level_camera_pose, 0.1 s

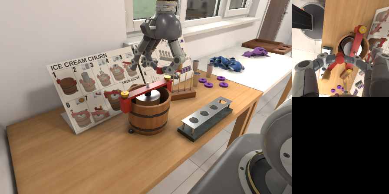R 46 221 534, -6 100 -7, -75 0 66, 19, tips 0 -24 157, 30 95 176, 0 19 159, -30 95 177. Camera 503, 0 52 85, 100 1 0
R511555384494600493425500566019t500500500i500500500m500500500r500500500

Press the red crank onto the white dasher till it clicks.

R506559392496600493409499542004t500510495m500484491r500501500
